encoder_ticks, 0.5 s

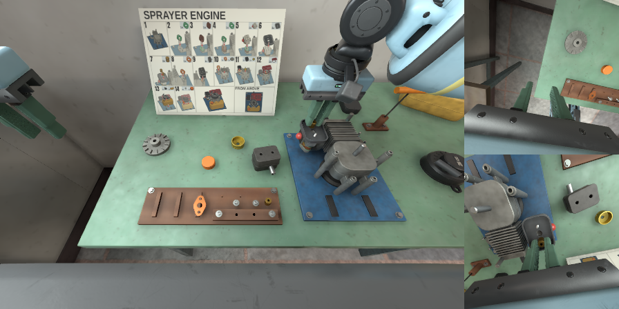R joints 125 41 -80 102 94 -101 -117, 519 -198 112, 1 -1 -100, 3 100 -1, 12. L joints 147 67 -89 119 -70 105 -125, 413 319 188, 0 0 -100, 0 -100 0, 36. Torso joints 329. Base. Head 0 54. Camera 212 0 399, 58 0 -81, 0 -100 0
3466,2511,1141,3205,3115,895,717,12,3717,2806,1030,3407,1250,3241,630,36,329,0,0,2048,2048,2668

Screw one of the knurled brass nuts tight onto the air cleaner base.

3479,2511,1126,3204,3123,903,1434,0,3717,2806,1030,3406,1250,3241,629,36,328,0,0,2048,2048,2668
